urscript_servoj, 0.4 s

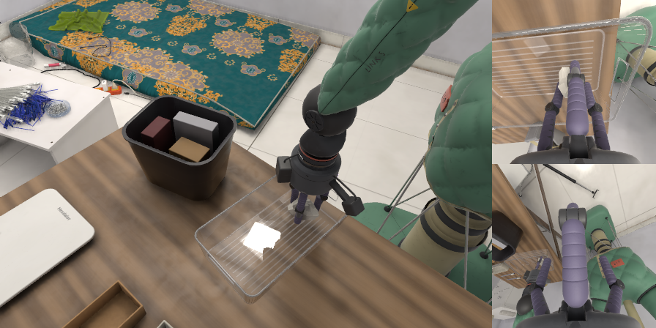R joints -23 35 14 76 -21 64 34, 563 11 300, 0 0 -100, 0 -100 0, 102. L joints 31 21 32 104 -53 21 18, 385 369 42, 0 0 -100, 0 -100 0, 39. Torso joints 170. Camera 331 789 600, 27 -62 -74, -90 -43 4
servoj([-0.4083, 0.6175, 0.2520, 1.3333, -0.3602, 1.1087, 0.5985]) # right
rq_move(0) # right
servoj([0.5476, 0.3602, 0.5568, 1.8082, -0.9296, 0.3705, 0.3203]) # left
rq_move(158) # left
set_torso([0.170])

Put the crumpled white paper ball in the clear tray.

servoj([0.5596, 0.3791, 0.6062, 1.7623, -0.9989, 0.3509, 0.3803]) # left
rq_move(95) # left
